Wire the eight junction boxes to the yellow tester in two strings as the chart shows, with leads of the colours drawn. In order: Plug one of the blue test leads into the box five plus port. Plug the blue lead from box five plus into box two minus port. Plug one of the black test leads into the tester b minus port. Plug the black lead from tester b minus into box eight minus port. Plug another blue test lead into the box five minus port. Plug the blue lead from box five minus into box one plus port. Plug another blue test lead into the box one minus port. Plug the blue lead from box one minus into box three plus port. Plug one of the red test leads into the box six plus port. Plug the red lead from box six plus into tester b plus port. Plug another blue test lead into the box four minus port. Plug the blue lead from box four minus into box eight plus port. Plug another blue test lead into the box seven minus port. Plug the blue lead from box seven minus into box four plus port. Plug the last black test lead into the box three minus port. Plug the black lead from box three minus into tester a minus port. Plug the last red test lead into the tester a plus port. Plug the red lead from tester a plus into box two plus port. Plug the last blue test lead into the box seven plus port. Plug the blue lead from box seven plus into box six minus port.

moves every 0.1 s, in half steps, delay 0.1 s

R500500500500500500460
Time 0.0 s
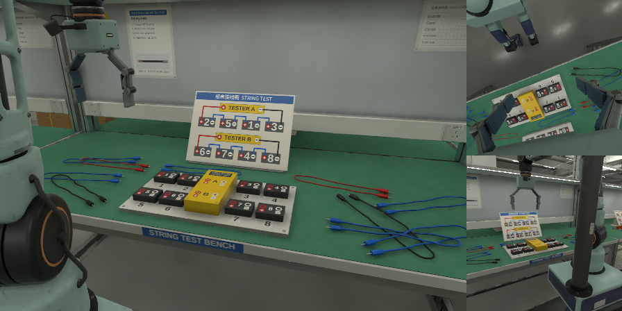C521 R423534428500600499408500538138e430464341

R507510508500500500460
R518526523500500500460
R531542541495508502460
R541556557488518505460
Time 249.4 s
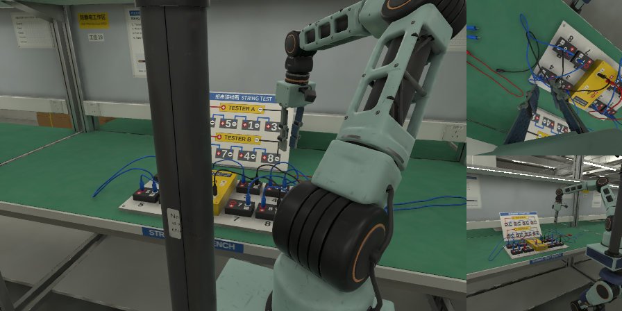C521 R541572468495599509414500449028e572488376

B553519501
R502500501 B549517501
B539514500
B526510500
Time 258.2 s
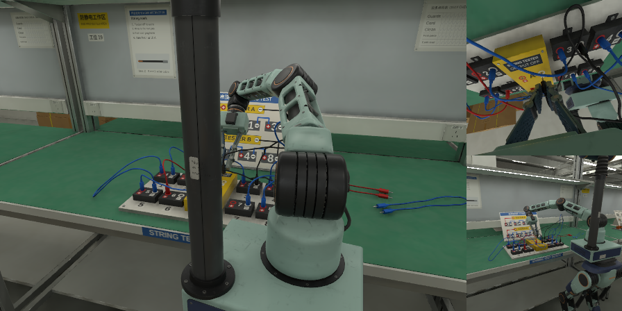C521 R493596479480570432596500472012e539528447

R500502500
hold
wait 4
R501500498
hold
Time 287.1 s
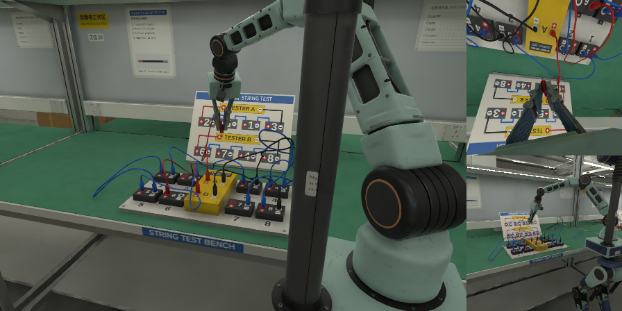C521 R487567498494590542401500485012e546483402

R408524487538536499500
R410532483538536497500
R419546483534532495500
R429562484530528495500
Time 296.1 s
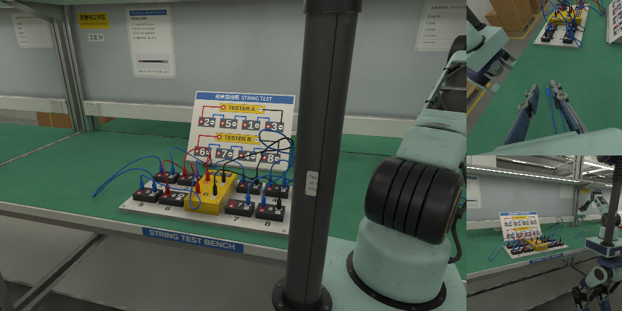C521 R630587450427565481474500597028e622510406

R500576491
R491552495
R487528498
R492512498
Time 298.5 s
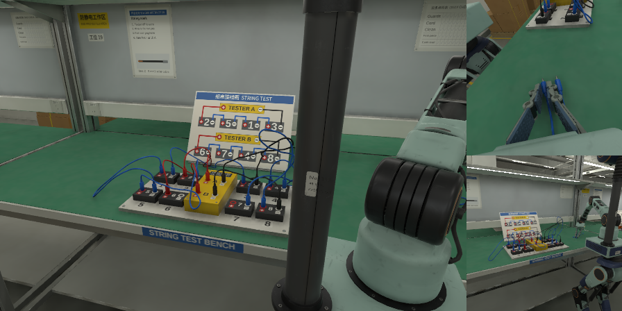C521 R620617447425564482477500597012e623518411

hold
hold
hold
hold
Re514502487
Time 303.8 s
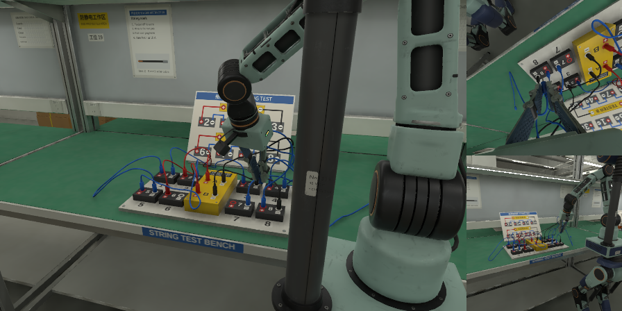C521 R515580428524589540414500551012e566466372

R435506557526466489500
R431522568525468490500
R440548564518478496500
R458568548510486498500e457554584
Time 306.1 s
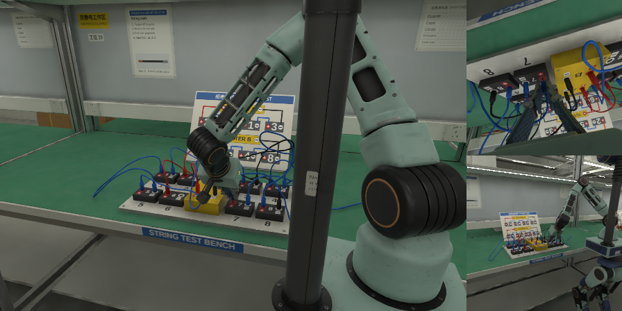C521 R499604445518576563404500528012e546487408

hold
R499514497
R500526500
R500530500
R500530500
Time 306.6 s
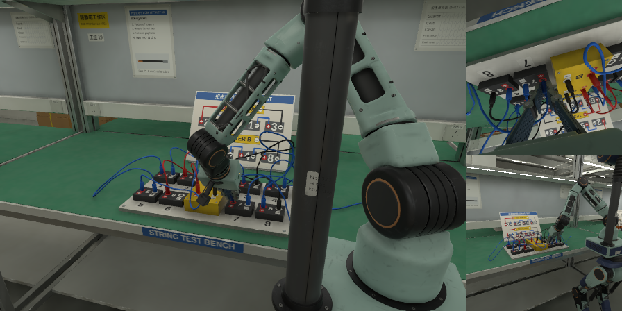C521 R499606445518576563404500528012e545489409

R500530500
R500522500495498502500
hold
hold
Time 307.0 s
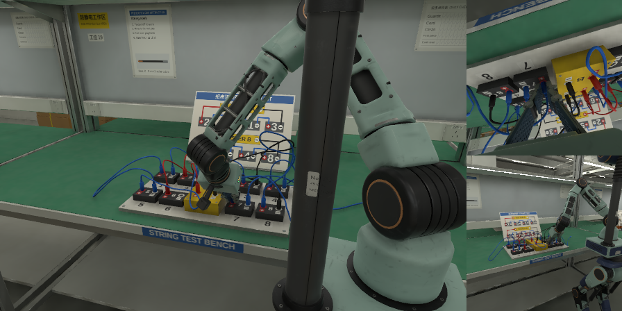C521 R499607445518574564404499528012e544490410

R499508502
R499498502
R500496500
hold
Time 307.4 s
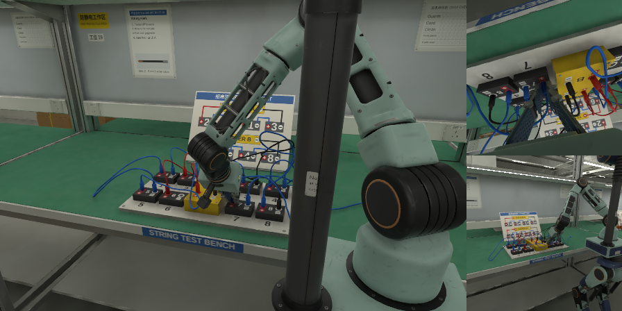C521 R499607445518576562404500527012e545489409

hold
R500496500500500500511
hold
hold
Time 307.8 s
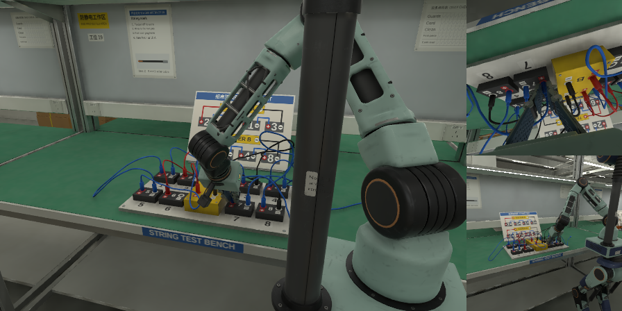C521 R499607445517577562404500527012e546489409

hold
R499488493500500500505
R495462479
R491428473e523458455
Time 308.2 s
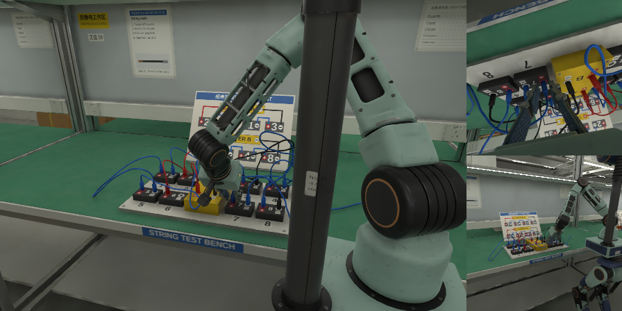C521 R498606445517577562404500527028e546487408

R490398472e539444437
R495386493493492501500e561436421
R501386521486478502500e582438410
R507398544479470501500e575448406
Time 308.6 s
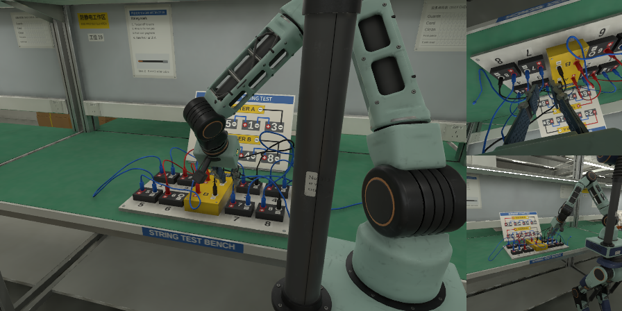C521 R497586440515578561403499525028e555476394

R507416560475462501500
R508428572473456500500
R538442575470452498500e595524542
R569452571469448495500e614546567
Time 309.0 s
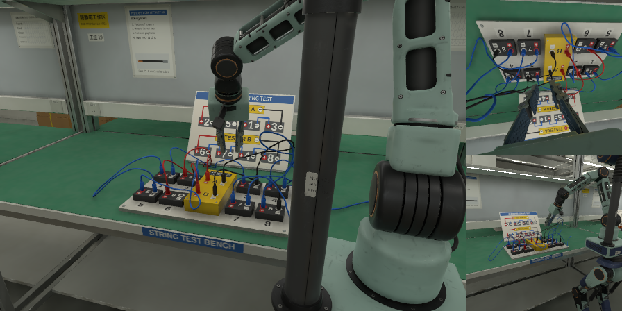C521 R498566452499588548400500497028e571469382

R600468555468446493500e617562569
R616486537466446487500e602568564
R621496526467444481500e576566557
R621500522469444477500e551558551
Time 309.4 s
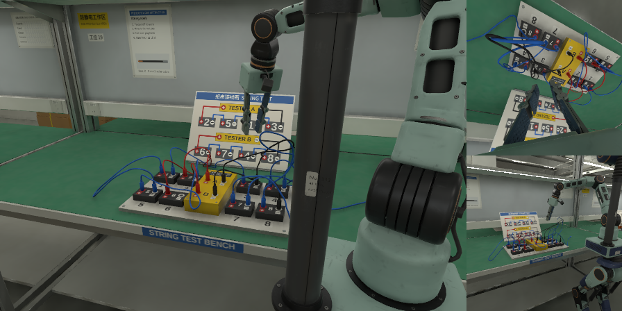C521 R517558464489597522409499459028e595481396

R621504517470444476500e529550544
R620510512473444473500e515540537
R620516503476444468500e508530529
R615520494478444464500e507520517
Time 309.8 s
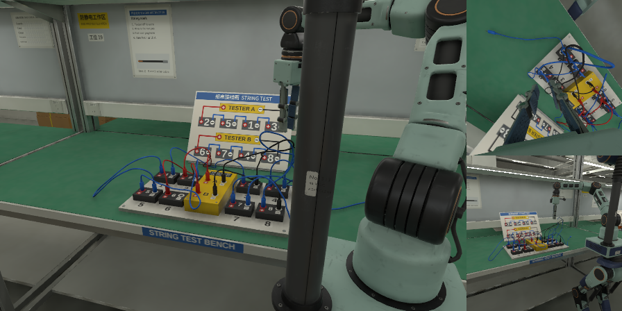C521 R543558468500600499434499425028e604492405

R610526487483444462500e510508503
R609530480486444461500e504484479
R608534472489444461500e506472462
R603538470493444461500e517476457
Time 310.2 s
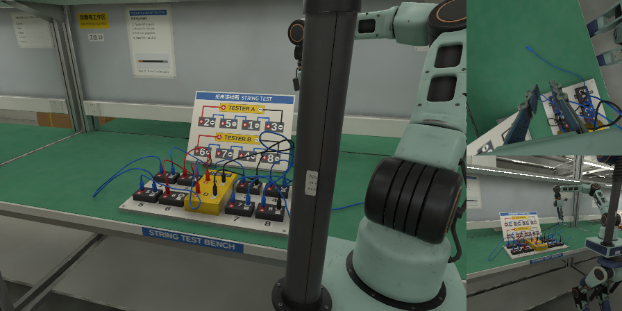C521 R567563465527596492471500404028e606493404

R600552471498442461500e529484456
R591564472501446462500e530490459
R573586477504452466500e528502476
R554604483505460473500e522518500
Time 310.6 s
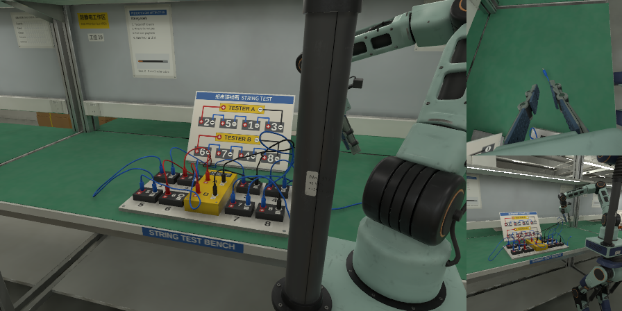C521 R589574459553585507513500401028e612489395

R539604491503474486500e521530520
R529590497503488495500e519536528
R521566499e515532523
R515546501e511526517
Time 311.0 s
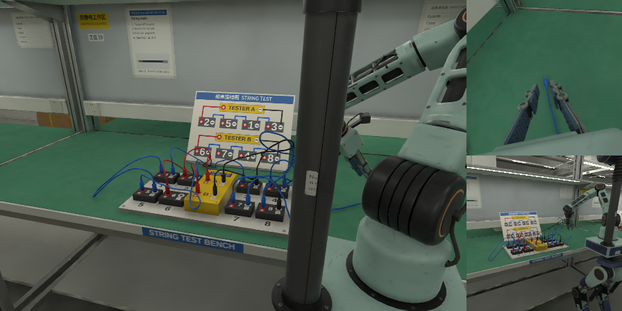C521 R599595457561576521533500406028e616495398

R510522503e507514508
R504510502
hold
R500500500
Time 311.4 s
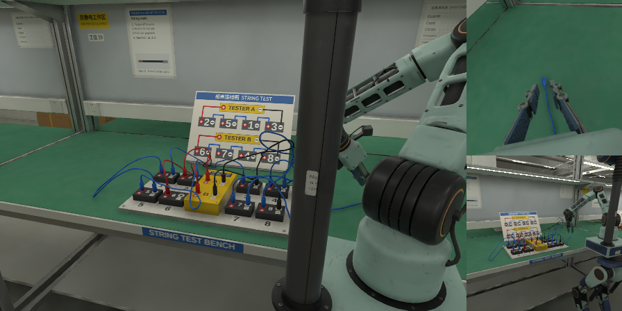C521 R601602457561576522533500406028e618499400

hold
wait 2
Re477478497
Re447452493
Re430442491
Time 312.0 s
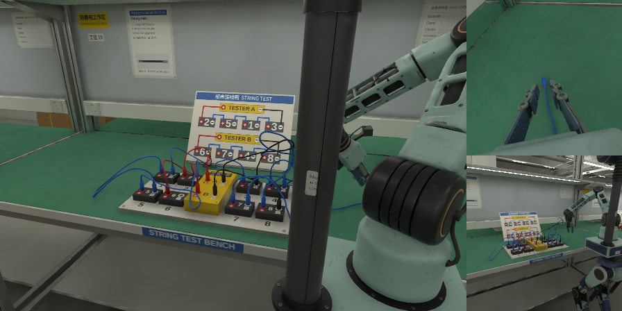C521 R601602457561577521533500406028e616497400

Re429446490
Re429452490
Re430460491
Re433466490
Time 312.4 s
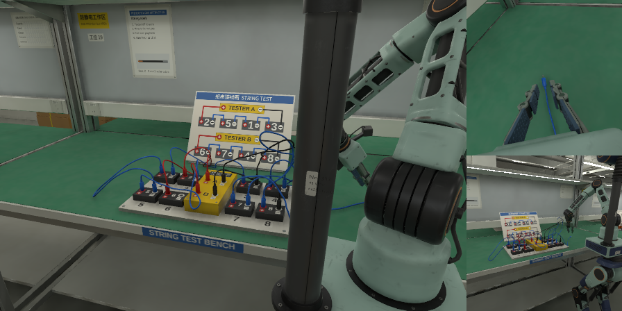C521 R601602457561576522533500406028e601485398

Re437472492
Re439476491
Re443480493
Re445484494
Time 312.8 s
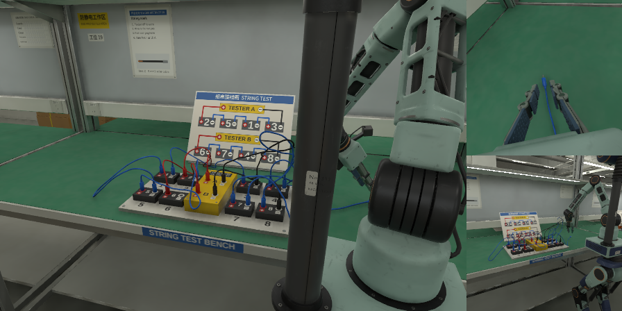C521 R601602457561576522533500406028e587479396

Re447488493
Re458492494
hold
hold
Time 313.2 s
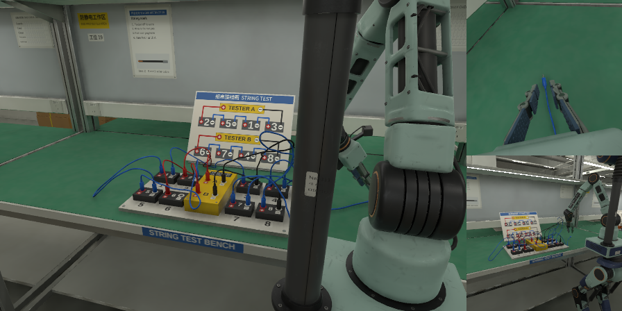C521 R601602457561576522533501406028e576476395

hold
R511516505498502499500
R520534513500504500500
R526546515500506500500
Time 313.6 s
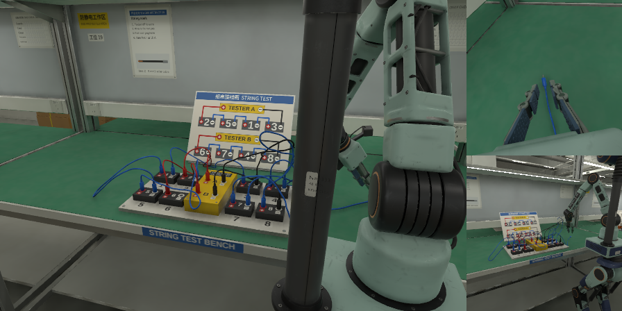C521 R602603458561576521533500405028e576477396

R525546513500506500500
R520540510
R516532508
R512526504
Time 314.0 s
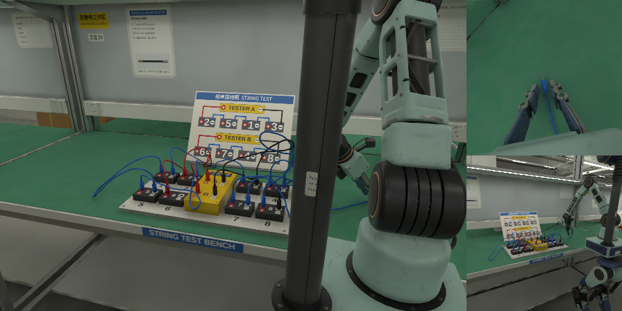C521 R607613461562576518529500404028e579483405

R508520502
R504510502
hold
hold
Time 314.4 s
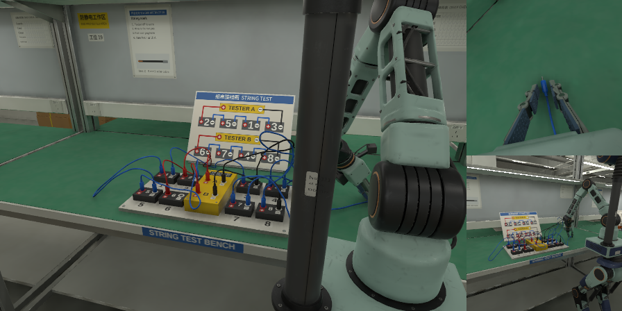C521 R609617461562576519529500404028e580486408

R500502500500500500490
R500502500500500500490
R500502500499500502474
hold
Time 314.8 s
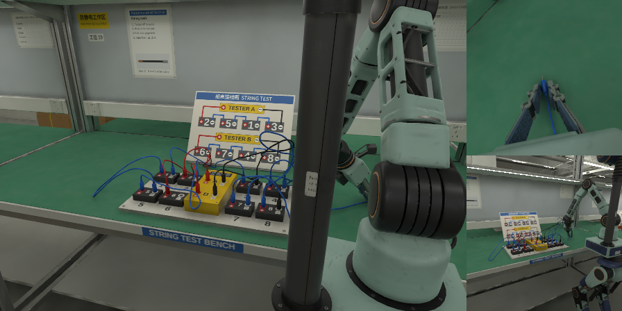C521 R609617461562576519529500404018e580486408

R501502498500500500500
hold
hold
hold
Re513502502
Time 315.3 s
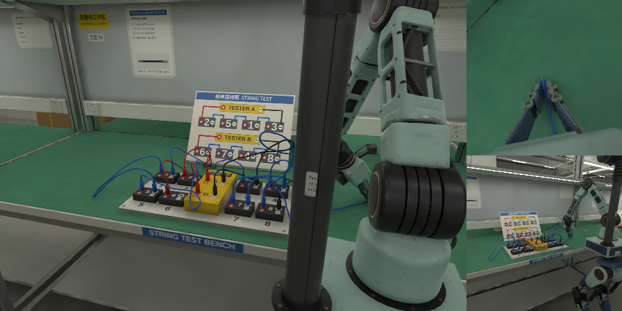C521 R609617461562577519529500404012e580486408

Re536508500
Re555514499
Re564520499
Re565522500
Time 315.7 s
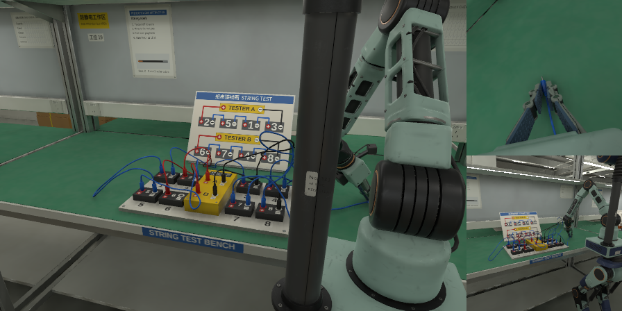C521 R609617461562576519529500404012e587488408

Re564526499
Re566532498
Re569538497
Re567542496
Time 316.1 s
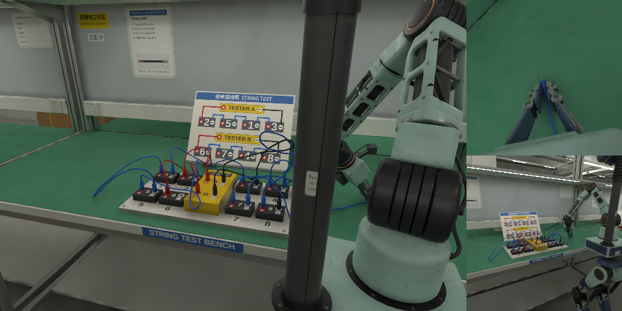C521 R609617461562577519529500404012e601493408

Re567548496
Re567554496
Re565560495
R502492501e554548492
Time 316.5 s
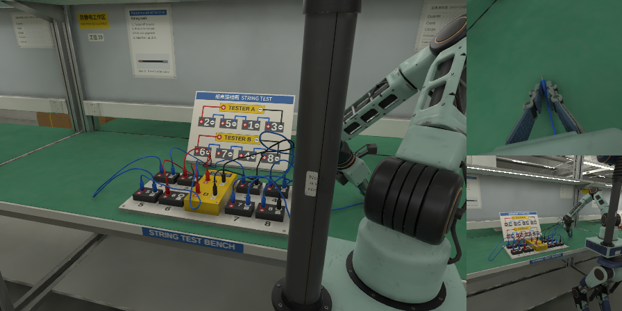C521 R609617461561577518529500404012e615503407

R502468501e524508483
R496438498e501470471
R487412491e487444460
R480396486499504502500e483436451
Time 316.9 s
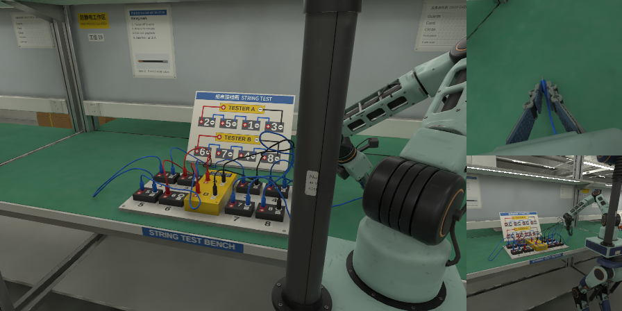C521 R609610461561577519529500404012e622505403

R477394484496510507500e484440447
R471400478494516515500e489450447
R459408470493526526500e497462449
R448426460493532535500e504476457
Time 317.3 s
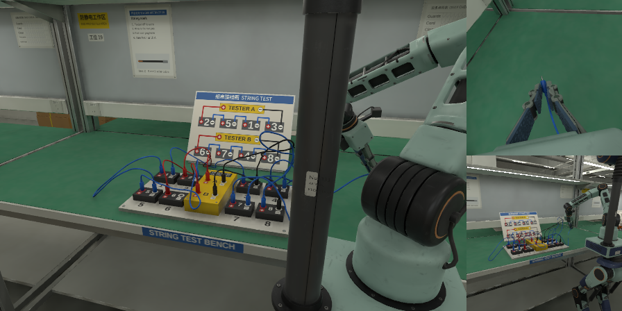C521 R603588457557581514523501403013e619492391

R438452455496536538500e511488465
R430474448498538539500e515496470
R422490442501540538500e517500466
R419500438501542537500e516500465
